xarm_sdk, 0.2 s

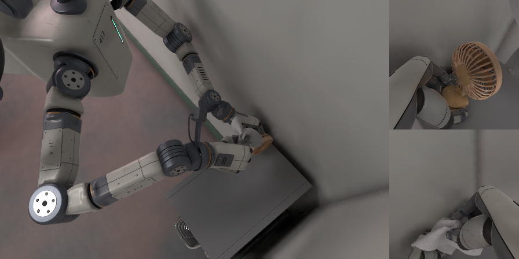R 488 -225 231, 22 67 -71, 95 -32 0, 0, tips 11 38 125, 16 55 126, 6 45 63, -11 43 56, -22 42 51. L 548 -165 15, 34 -69 -63, -92 -39 -7, 21, tips 17 -22 124, 15 -72 125, 6 -45 63, -10 -43 56, -22 -41 51. Camera 440 -467 855, -12 38 -92, 99 13 -7
right.set_servo_cartesian([487.8, -225.1, 230.7, -179.9, -44.7, 71.6])
right.set_gripper_position(0)
right.move_thumb(11.0, 37.5, 124.7)
right.move_index(16.3, 54.6, 126.4)
right.move_middle(6.2, 44.8, 62.8)
right.move_ring(-10.5, 42.9, 55.8)
right.move_little(-22.0, 42.0, 50.8)
left.set_servo_cartesian([548.1, -165.0, 15.1, -173.5, -50.3, -72.1])
left.set_gripper_position(188)
left.move_thumb(16.8, -22.0, 124.4)
left.move_index(15.0, -71.6, 125.2)
left.move_middle(6.4, -44.9, 62.8)
left.move_ring(-10.5, -42.6, 55.8)
left.move_little(-21.9, -41.5, 51.2)

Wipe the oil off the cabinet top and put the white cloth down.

right.set_servo_cartesian([488.0, -225.2, 230.5, -179.9, -44.7, 71.6])
right.move_thumb(20.1, 78.3, 102.8)
right.move_index(25.1, 12.8, 100.5)
right.move_middle(6.2, 44.6, 62.5)
right.move_ring(-10.7, 43.2, 55.6)
right.move_little(-21.6, 42.0, 50.8)
left.set_servo_cartesian([548.1, -165.0, 13.2, -173.9, -50.1, -71.8])
left.set_gripper_position(57)
left.move_thumb(19.1, -55.8, 112.5)
left.move_index(19.7, -38.8, 113.2)
left.move_middle(6.4, -44.9, 62.7)
left.move_ring(-10.7, -42.8, 55.4)
left.move_little(-21.1, -40.6, 52.0)
